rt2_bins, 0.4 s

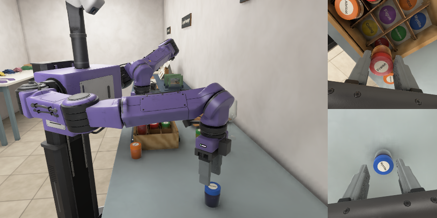R 664 -178 82, 0 0 -100, 24 97 0, 51. L 318 48 112, 0 0 -100, 97 -24 0, 43. Base. Camera 773 -690 434, -42 86 -30, 90 43 -1

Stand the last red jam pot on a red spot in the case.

0 128 128 128 128 128 128 116 128 128 123 128 128 128 145 128 128 128
